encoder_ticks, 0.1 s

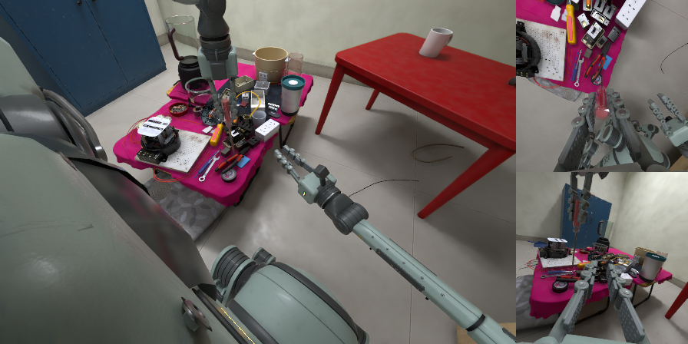R joints 41 17 -83 87 -145 -10 -172, 493 248 176, 30 96 0, 96 -30 0, 20. L joints -21 112 7 112 105 -68 70, 447 421 266, 2 -1 -100, 71 -70 2, 20. Torso joints 21. Camera 127 48 605, 48 39 -78, 63 -78 0
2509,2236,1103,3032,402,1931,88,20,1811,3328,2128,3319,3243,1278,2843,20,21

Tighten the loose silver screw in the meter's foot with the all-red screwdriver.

2523,2263,1090,3044,404,1912,101,20,1984,3286,1970,3325,3222,1236,2962,0,21
